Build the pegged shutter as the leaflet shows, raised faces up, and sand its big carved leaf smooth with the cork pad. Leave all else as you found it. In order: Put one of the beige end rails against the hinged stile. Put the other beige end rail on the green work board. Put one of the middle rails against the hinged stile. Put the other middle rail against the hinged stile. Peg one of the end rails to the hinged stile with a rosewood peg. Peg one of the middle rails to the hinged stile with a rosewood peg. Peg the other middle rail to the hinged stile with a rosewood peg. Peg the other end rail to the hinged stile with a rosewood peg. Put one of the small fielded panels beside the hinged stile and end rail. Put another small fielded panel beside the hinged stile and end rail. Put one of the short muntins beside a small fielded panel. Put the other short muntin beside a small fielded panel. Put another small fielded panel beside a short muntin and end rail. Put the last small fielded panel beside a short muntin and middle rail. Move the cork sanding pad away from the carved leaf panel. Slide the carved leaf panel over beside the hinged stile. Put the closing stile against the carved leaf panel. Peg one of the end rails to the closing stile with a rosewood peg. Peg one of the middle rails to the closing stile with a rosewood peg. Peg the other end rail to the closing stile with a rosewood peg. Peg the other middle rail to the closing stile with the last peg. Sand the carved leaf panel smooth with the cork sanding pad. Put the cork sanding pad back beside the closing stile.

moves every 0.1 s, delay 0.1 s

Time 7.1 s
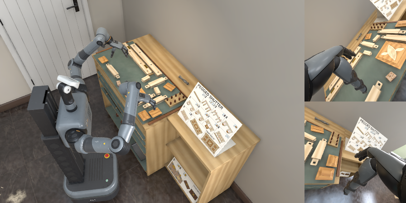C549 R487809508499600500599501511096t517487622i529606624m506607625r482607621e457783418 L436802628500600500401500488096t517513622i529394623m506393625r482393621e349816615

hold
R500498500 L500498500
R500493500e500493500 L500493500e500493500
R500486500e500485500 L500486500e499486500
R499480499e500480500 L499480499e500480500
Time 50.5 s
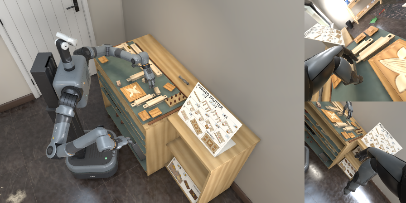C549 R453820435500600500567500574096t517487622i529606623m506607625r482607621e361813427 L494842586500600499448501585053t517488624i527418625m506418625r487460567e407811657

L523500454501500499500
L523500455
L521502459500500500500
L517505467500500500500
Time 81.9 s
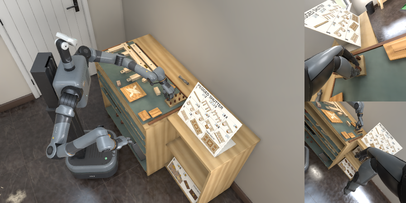C549 R453820435500600500567500574096t517487622i529606623m506607625r482607621e361813427 L529850559500600500419500559000t517465624i525442625m506456575r487460567e436809624

Lt501494498i500505498m500500499r500500499
L500501501t501489496i499509496m500500497r500500497
Lt502487495i499512495
Lm500500497r500500497
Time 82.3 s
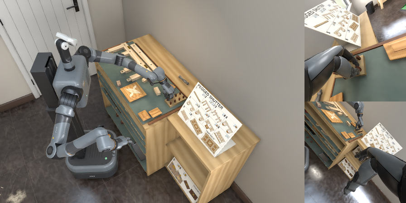C549 R453820435500600500567500574096t517487622i529606623m506607625r482607621e361813427 L529850559500600500419500559000t516463623i524443625m506456573r487460565e436809624

Li499512495m500500497r500500497
L500494500m500500497r500500497
L500485500m500500497r500500497
L498476502
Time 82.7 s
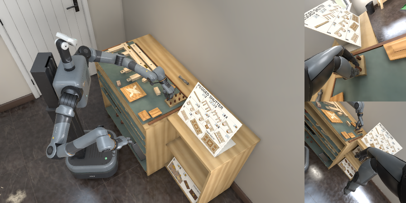C549 R453820435500600500567500574096t517487622i529606623m506607625r482607621e361813427 L529847559500600500419500559000t516463623i524443624m506456569r487460561e437808625

L496471507m500500497r500500497
L491476520e495491521
L483488537500501500500m500500497r500499498
L478497549
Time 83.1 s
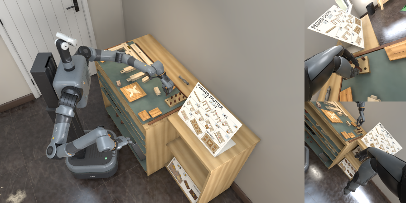C549 R453821435500600500567500574096t517487622i529606623m506607625r482607621e361813427 L526838565500600500419500559000t516463623i524443624m506456566r487460558e436805630

L476500552
L476500551m500499498r500499499
L476501550
L477501549500501501500
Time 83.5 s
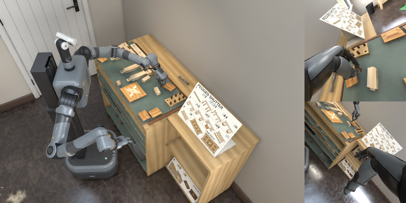C549 R453820435500600500567500574096t517487622i529606623m506607625r482607621e361813427 L516838587501600500420501560000t515463623i524443624m506456564r487458557e423806647

L477501550
L477500551
L477500551501501501500
L476500551
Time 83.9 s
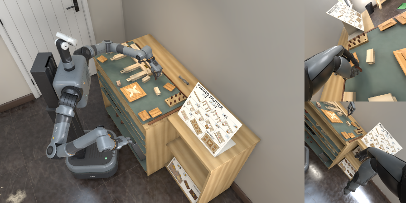C549 R453820435500600500567500574096t517487622i529606623m506607625r482607621e361813427 L506838608500600500420501560000t515463623i524444624m506455563r487458557e409804659

L477500551t504488497r500499499
L477500551e466480518
L477500550
L480505542500501500500
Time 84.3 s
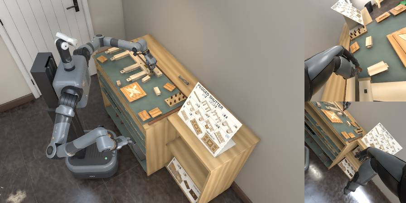C549 R453820435500600500567500574096t517487622i529606623m506607625r482607621e361813427 L496838630500600500421500561000t516463623i524443624m506455563r486457556e393797668

L487513528
L494514515
L499508506
hold
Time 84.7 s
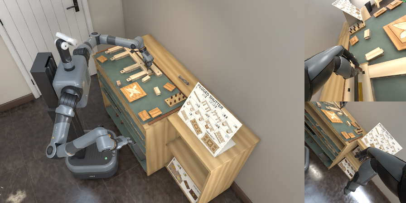C549 R453820435500600500567500574096t517487622i529606623m506607625r482607621e361813427 L490842641501600500421501561000t516463623i524443624m506455563r486457556e385794671

hold
hold
hold
L499500500
hold
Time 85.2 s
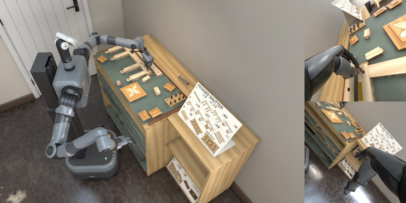C549 R453820435500600500567500574096t517487622i529606623m506607625r482607621e361813427 L491842641500600500421500561000t516463623i524443624m506455563r486457556e385794671

hold
hold
L499502502498494499500
L498504503496490497500
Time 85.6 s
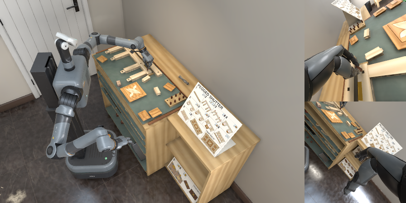C549 R453820435500600500567500574096t517487622i529606623m506607625r482607621e361813427 L490842641501600500420501561000t516463623i524443624m506455563r486457556e385794671

L497504502497493498500
L499503502499497499500t505488496
L500504500
L501506499
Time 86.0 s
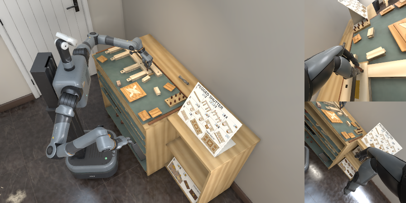C549 R453820435500600500567500574096t517487622i529606623m506607625r482607621e361813427 L490844642503600497415505553000t517463623i524443624m506455563r486457556e381794671

L500506499
L500506500
L500507500
L500508500
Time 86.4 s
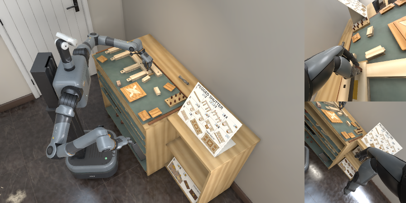C549 R453820435500600500567500574096t517487622i529606623m506607625r482607621e361813427 L490847642503600497415504553000t517463623i524443624m506455563r486457556e381795671

L500509500
L500509500
hold
L500502500
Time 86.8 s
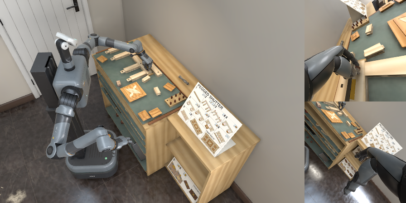C549 R453820435500600500567500574096t517487622i529606623m506607625r482607621e361813427 L490850642503600497415504553000t517463623i524443624m506455563r486457556e381797671

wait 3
Lt501494498i499506498
Lt500500501i500501500
Lt500501500i500499500
L500500500t501501500i500498500
Lt501502499i500498499
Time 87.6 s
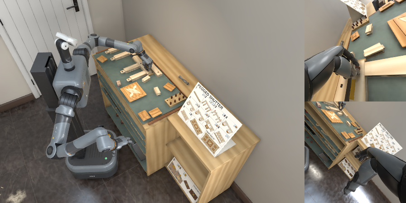C549 R453820435500600500567500574096t517487622i529606623m506607625r482607621e361813427 L490850642503600497415504553000t516465624i524442625m506455563r486457556e381797671

Lt501502500i500497500
Lt500507499i500494500m500501504r500502504
Lt500506500m500500506r500503506
Lt500504500m500500506r500502507
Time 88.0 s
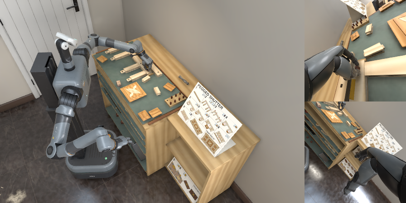C549 R453820435500600500567500574096t517487622i529606623m506607625r482607621e361813427 L490851642503600497415504553004t517468624i525439624m506456564r486458557e381797671

Lm500500506r500501506
Li500500501m500500505r500500504
L499500500m500500504r500500503
L499499500
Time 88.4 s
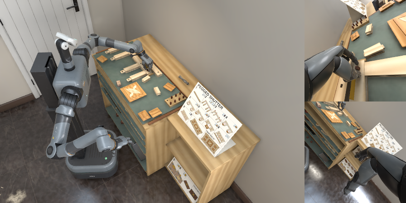C549 R453820435500600500567500574096t517487622i529606623m506607625r482607621e361813427 L490850642503600497415504553010t517472624i525435625m506456572r487460565e381797671

L500497500
L500493500m500500501
L500488500
L501483497
